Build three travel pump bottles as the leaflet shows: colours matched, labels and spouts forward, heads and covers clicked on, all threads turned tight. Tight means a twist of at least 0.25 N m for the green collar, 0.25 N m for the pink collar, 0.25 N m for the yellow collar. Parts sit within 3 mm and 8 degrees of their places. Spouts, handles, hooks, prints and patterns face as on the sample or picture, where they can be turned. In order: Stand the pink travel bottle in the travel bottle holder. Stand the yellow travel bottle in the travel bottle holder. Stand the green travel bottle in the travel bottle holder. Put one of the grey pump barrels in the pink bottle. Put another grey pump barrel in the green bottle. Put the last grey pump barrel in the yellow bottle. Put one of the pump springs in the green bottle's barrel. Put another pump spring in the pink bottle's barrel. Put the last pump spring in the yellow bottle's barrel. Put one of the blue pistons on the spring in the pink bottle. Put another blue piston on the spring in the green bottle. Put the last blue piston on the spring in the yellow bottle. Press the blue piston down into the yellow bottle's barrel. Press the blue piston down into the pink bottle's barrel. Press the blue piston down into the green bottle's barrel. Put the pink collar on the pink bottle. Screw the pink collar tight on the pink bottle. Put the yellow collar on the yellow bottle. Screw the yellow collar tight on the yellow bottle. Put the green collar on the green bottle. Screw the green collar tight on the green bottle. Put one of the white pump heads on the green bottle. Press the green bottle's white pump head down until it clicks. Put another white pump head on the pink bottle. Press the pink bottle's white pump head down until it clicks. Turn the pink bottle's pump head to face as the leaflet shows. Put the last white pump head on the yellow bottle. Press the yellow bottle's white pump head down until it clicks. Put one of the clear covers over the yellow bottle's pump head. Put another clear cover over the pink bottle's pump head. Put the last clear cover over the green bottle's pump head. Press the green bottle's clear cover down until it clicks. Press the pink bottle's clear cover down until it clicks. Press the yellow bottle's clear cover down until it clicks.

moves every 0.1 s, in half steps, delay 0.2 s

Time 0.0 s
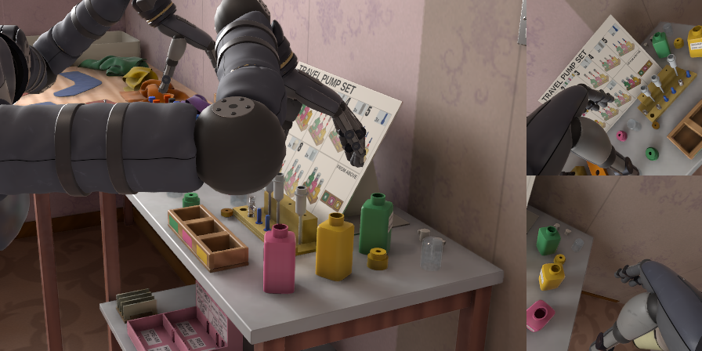C520 R518585511500600500599500516096t515488623i521606624m504606625r487607622l472604602e494555427 L468582603500600500401500484096t515512623i521394624m504394625r487393622l472396602e385580627

hold
B500500504
B500500514
B500500528
L497500503 B500500541
R497500505 B500500553
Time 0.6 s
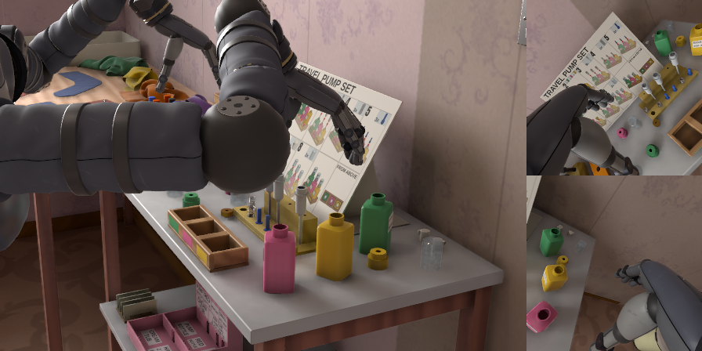C520 R517585514500600500598500519096t515488623i521606624m504606625r487607622l472604602e495555429 L465582605500600500402500481096t515512623i521394624m504394625r487393622l472396602e383580627

B500500562
L498500500 B500500569
R500498500 B500500573
B500500575
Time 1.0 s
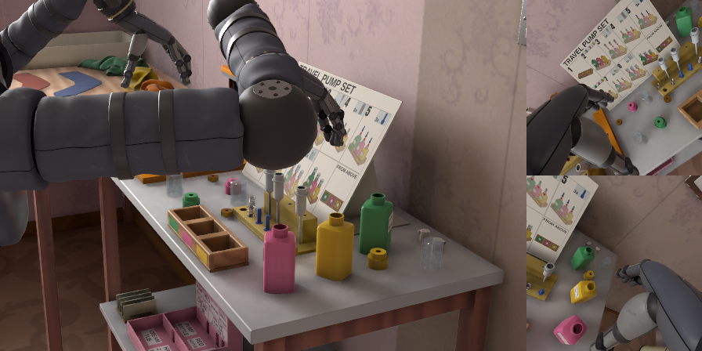C520 R511585536500600500594500535096t515488623i521606624m504606625r487607622l472604602e503555446 L444582617500600500406500465096t515512623i521394624m504394625r487393622l472396602e362581625

B500500574
R498500500 B500500571
B500500565
R501500498 B500500556
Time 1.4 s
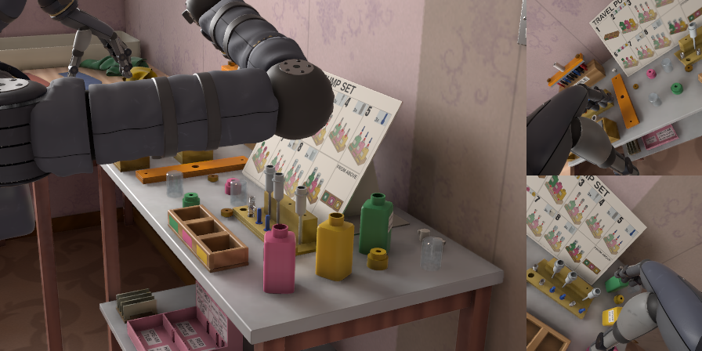C520 R498585563500600500584500555096t515488623i521606624m504606625r487607622l472604602e509555473 L414582627500600500416500445096t515512623i521394624m504394625r487393622l472396602e333581617

B500500545
B500500533
B500500520
R503500497 L504498499 B502500507
